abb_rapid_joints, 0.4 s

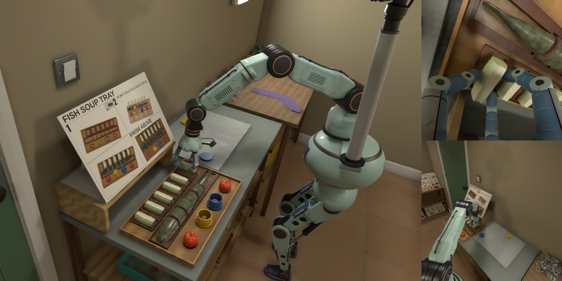R joints -34 58 67 2 45 -56, 505 393 59, 1 12 -99, 2 99 12, 37, tips 0 -28 147, 23 13 146, -22 13 146. Torso joints 291. Base. Camera 95 1321 885, 27 -78 -56, -91 -40 11
MoveAbsJ [-34.5,58.3,67.4,2.1,44.7,-55.9], vmax, fine, tool0;
g_MoveTo 37.2;
Set_thumb [0.0,-28.3,146.6];
Set_index [22.6,12.7,146.0];
Set_middle [-22.1,12.8,146.2];
Set_torso [291.1];
Set_base [0.0,0.0,0.0];

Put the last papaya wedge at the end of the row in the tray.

MoveAbsJ [-34.3,59.5,66.8,2.2,43.6,-56.4], vmax, fine, tool0;
g_MoveTo 22.5;
Set_thumb [0.0,-19.8,143.8];
Set_index [20.3,6.9,144.6];
Set_middle [-19.9,6.9,144.8];
Set_base [0.0,0.2,0.0];
